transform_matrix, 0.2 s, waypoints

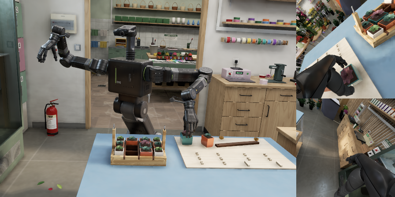R 324 -438 410, 0 0 -100, 100 0 0, 96, tips 15 -12 123, 21 106 124, 4 106 125, -13 107 122, -28 104 102. L 211 532 76, -8 -5 -100, -83 -56 10, 69, tips 14 -5 124, 24 -89 126, 7 -89 125, -10 -40 66, -21 -39 59. Base. Camera 1631 989 657, -86 -44 -26, -46 88 5
right matrix: 0.002 1.000 0.003 0.324 1.000 -0.002 0.000 -0.438 0.000 0.003 -1.000 0.410; gripper: 0.096; thumb: 0.015 -0.012 0.123; index: 0.021 0.106 0.124; middle: 0.004 0.106 0.125; ring: -0.013 0.107 0.122; little: -0.028 0.104 0.102
left matrix: 0.559 -0.825 -0.084 0.211 -0.829 -0.556 -0.053 0.532 -0.003 0.099 -0.995 0.076; gripper: 0.069; thumb: 0.014 -0.005 0.124; index: 0.024 -0.089 0.126; middle: 0.007 -0.089 0.125; ring: -0.010 -0.040 0.066; little: -0.021 -0.039 0.059
base: 0.000 0.000 0.000

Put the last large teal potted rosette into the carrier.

left matrix: 0.560 -0.824 -0.083 0.211 -0.829 -0.557 -0.052 0.533 -0.003 0.098 -0.995 0.065; gripper: 0.064; thumb: 0.015 -0.009 0.124; index: 0.024 -0.087 0.126; middle: 0.007 -0.085 0.125; little: -0.021 -0.039 0.058
